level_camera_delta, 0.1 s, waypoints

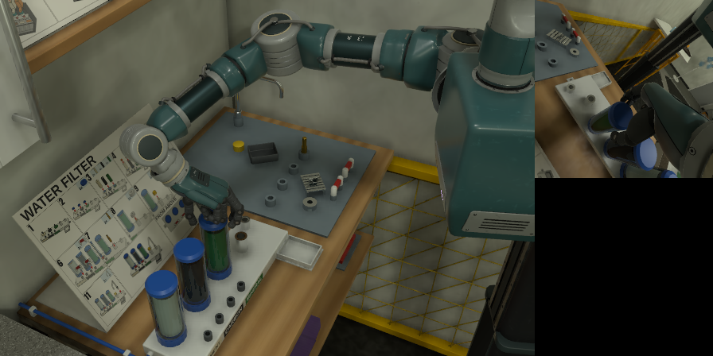R -121 778 813, 0 100 0, 100 0 0, 61, tips 15 9 124, 24 85 126, 6 85 126, -10 40 66, -22 39 60. Base. Camera 962, -1 64 77, 100 2 0

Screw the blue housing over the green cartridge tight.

R501500501500507500478t500505500i500493500m500491500r500500500l500500500 B500500500
